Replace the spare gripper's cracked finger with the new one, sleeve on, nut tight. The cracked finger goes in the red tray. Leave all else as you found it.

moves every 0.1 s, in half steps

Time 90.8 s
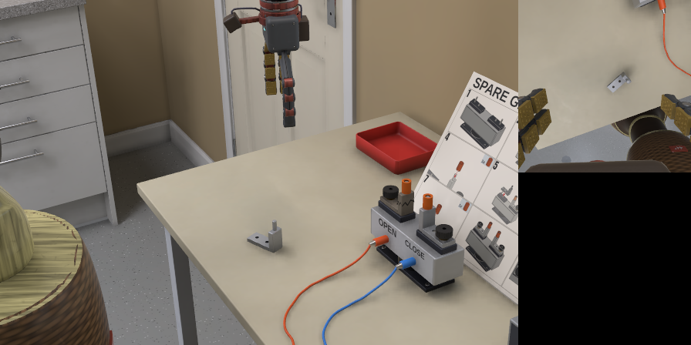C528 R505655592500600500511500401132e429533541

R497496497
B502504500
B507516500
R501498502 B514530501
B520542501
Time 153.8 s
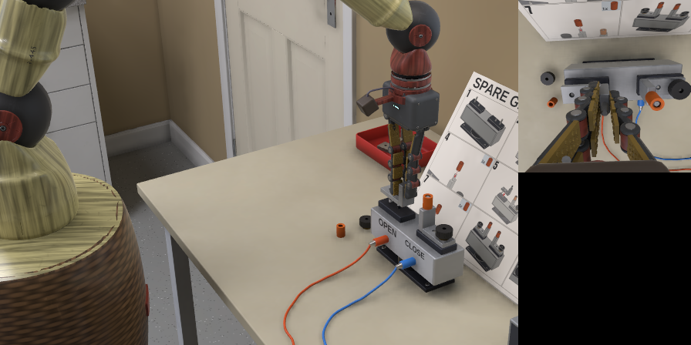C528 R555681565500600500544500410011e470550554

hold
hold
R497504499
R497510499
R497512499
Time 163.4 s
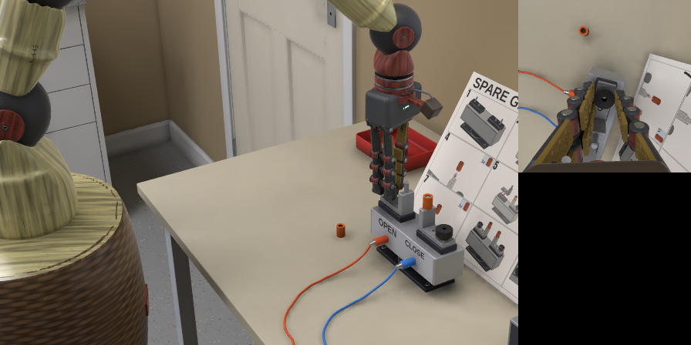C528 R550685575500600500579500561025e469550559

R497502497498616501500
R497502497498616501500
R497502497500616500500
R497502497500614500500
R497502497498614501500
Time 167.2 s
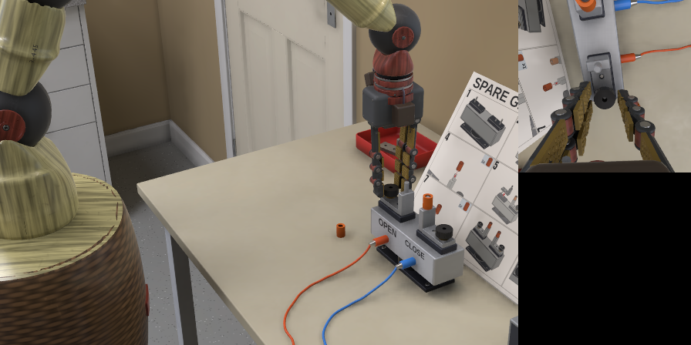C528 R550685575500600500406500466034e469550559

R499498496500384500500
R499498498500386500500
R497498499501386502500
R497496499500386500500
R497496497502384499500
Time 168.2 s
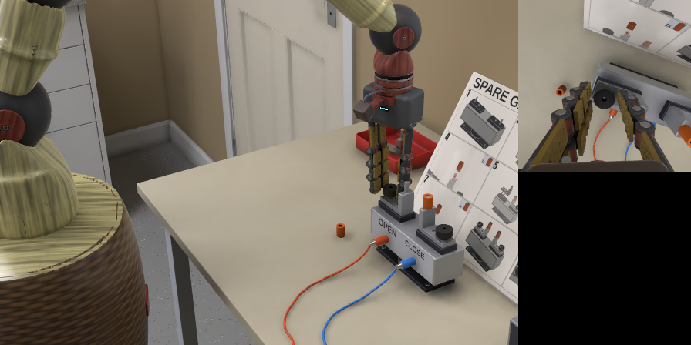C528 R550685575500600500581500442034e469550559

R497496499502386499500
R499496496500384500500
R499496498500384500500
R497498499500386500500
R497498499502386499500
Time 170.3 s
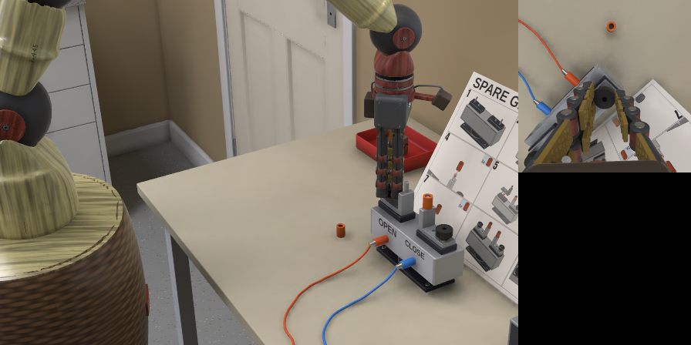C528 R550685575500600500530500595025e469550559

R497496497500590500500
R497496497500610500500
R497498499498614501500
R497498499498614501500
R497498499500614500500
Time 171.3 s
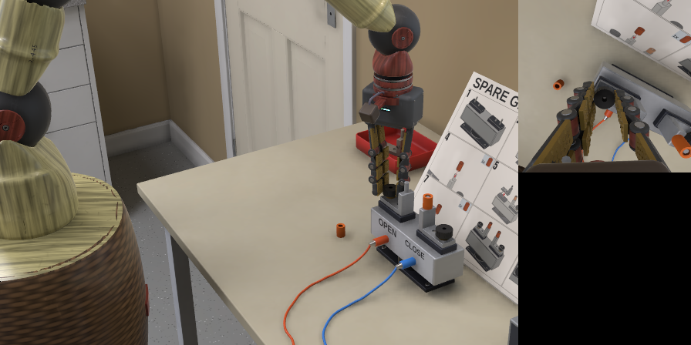C528 R550685575500600500578500437025e469550559

R497498499500614500500
R499498498500614500500
R499498498500614500500
R499498498500614500500
R499498498500614500500
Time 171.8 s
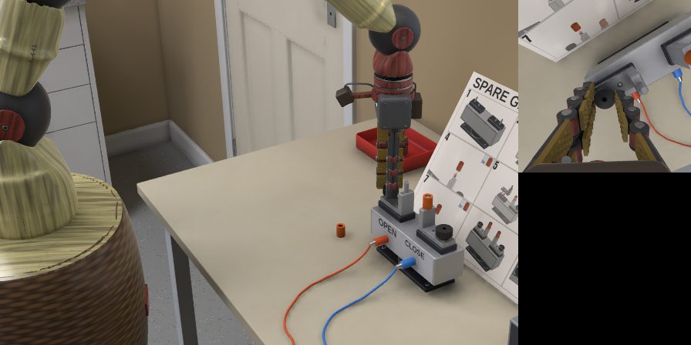C528 R550685575500600500486500401025e469551559

R499498498500614500500
R499498496500614500500
R499498496500614500500
R499498496498614501500
R499498496498616501500
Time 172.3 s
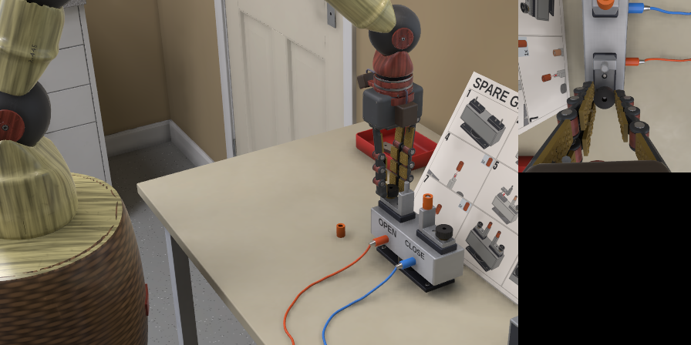C528 R550685576500600500408500460025e469551559

R499498496500616500500
R497498497500614500500
R497498497500614500500
R497498497498614501500
R497496497498606501500
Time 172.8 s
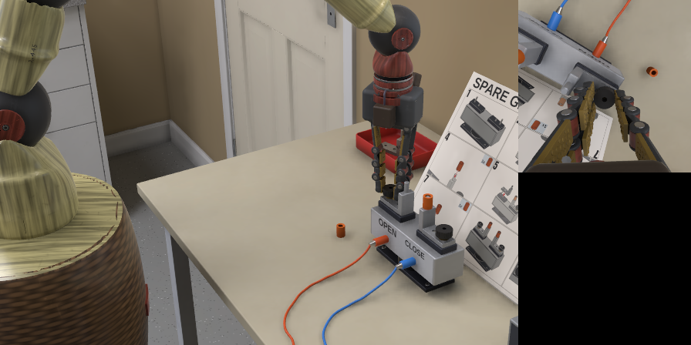C528 R550685576500600500419500558025e469550559

R497496497500568500500
R497496497500528500500
hold
hold
R497496497500498500510
R497496497500496500509
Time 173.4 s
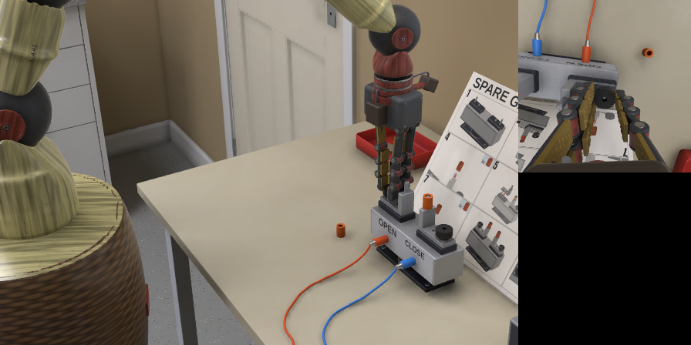C528 R550685576500600500441500580025e468550559

R497496497500494500500
R497496497501484502500
R499496496500448500500
R499498498500410500500
R498498501500390500500
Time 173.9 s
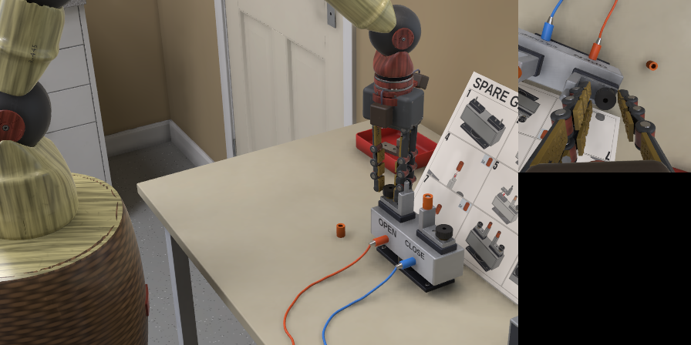C528 R550685575500600500422500563034e469551559

R498496501500384500500
R499496498502384499500
R497496497502386499500
R497496497502386499500
R497496499500386500500
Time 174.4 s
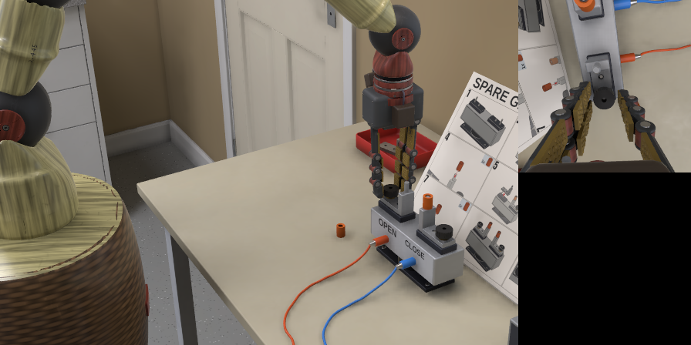C528 R550685575500600500410500456034e469550559

R499496498500384500500
R499498498500384500500
R499498496502386499500
R497496497502386499500
R497496497500386500500
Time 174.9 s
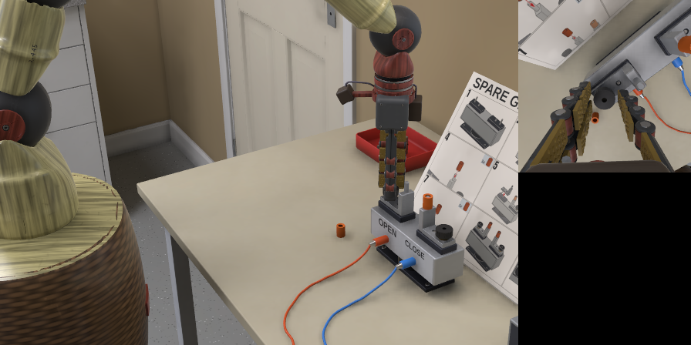C528 R550685575500600500491500400034e469551558

R497496499500384500500
R499498498500384500500
R499496498502386499500
R497496499502386499500
R497496499502386499500
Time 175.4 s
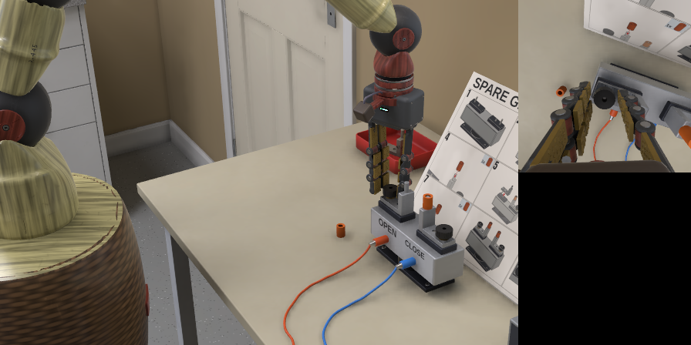C528 R550685575500600500575500434034e469551559

R497496499500384500500
R499498496500384500500
R499498498502386499500
R497496499502386499500
R497496499501386497500
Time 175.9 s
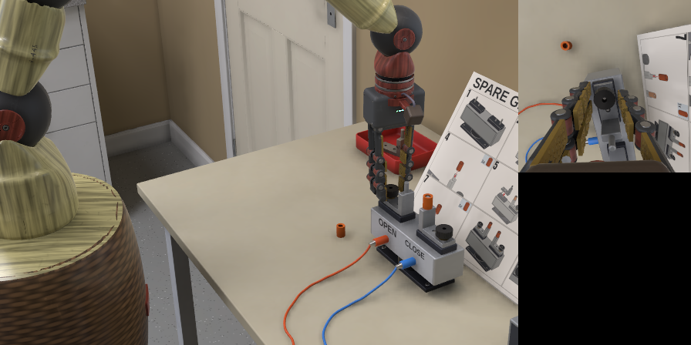C528 R550685575499600500595500530034e469551559

R497496497501386497500
R497496497500386500500
R499496498500392500500
R499496498500430500500
hold
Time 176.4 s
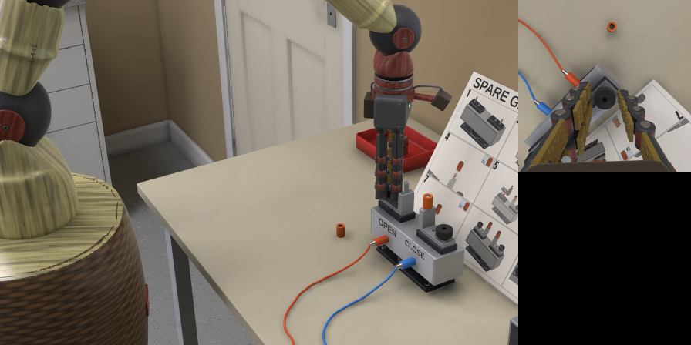C528 R550685575500600500525500597034e469551559

R497496499502496499500
hold
hold
R499496496500502500487
hold
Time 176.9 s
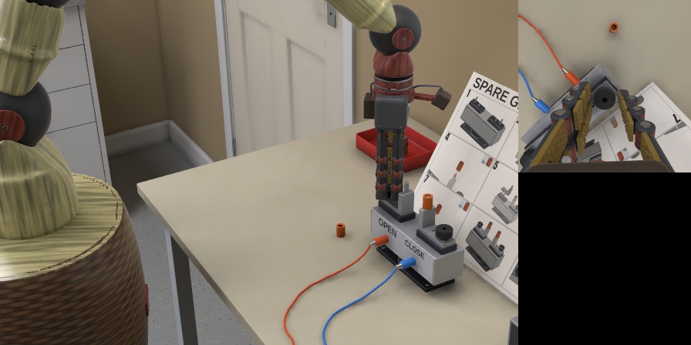C528 R550685575500600500523500597034e469551559

R499496498500502500500
R497498499500504500500
R497498499500508500500
R497498497500518500500
R497498497500554500500
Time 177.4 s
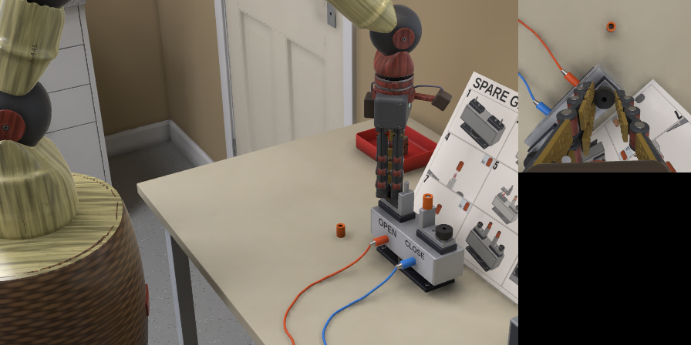C528 R550685575500600500530500595025e469551559

R497498497498590501494
R497498497498610501500
R497498497498614501500
R497498497498614501500
R497498497498614501500
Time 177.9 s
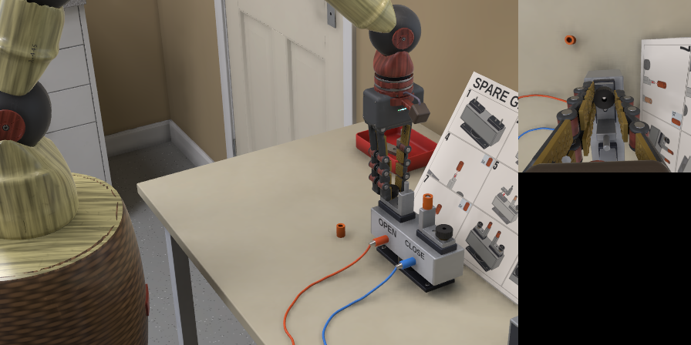C528 R550685575500600500594500534025e469551559

R497498497500614500500
R497498497500614500500
R497498497500614500500
R497498499500616500500
R497498499500616500500
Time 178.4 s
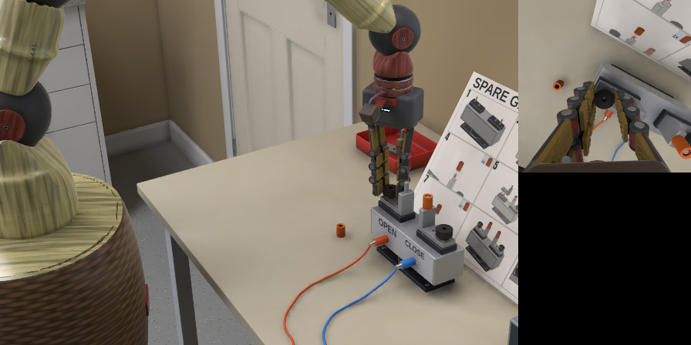C528 R550685575500600500577500437025e469551559

R497498499500614500500
R497498499500614500500
R497498499500614500500
R497498499500614500500
R499498498498614501500
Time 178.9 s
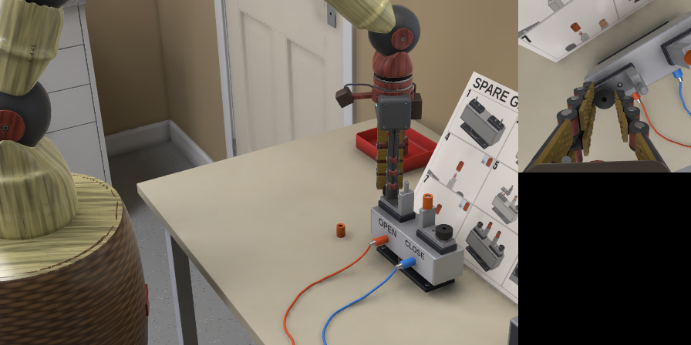C528 R550685575500600500486500401025e468551559

R499498498498614501500
R499498498500614500500
R499498498500614500500
R499498498500614500500
R499498496500616500500
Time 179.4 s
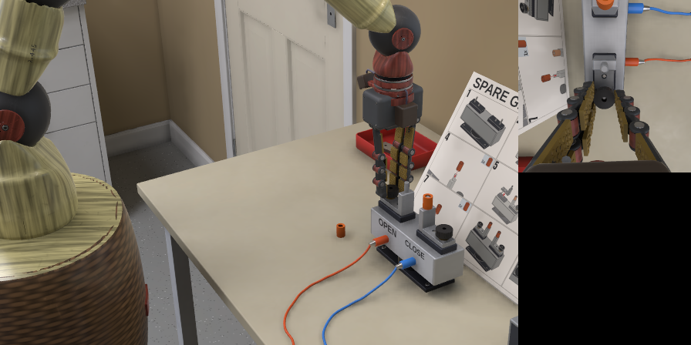C528 R550685575500600500413500451025e469551559

R499498496500616500500
R499498496498614501500
R499498496498614501500
R499498496500614500500
R499498496500606500500
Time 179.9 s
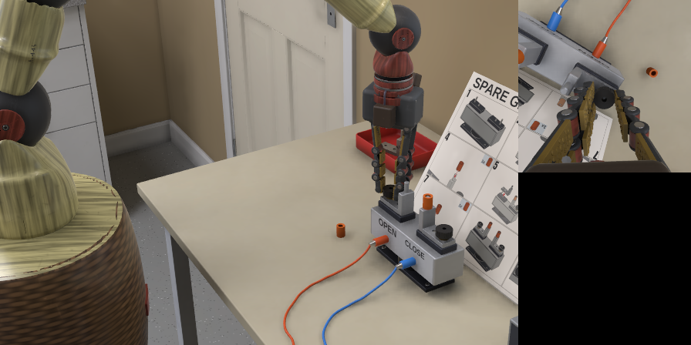C528 R550685576500600500419500558025e469551559

R499498496500568500500
R499498496500528500500
hold
hold
R499498496500498500510
R499498496500498500509e514496504
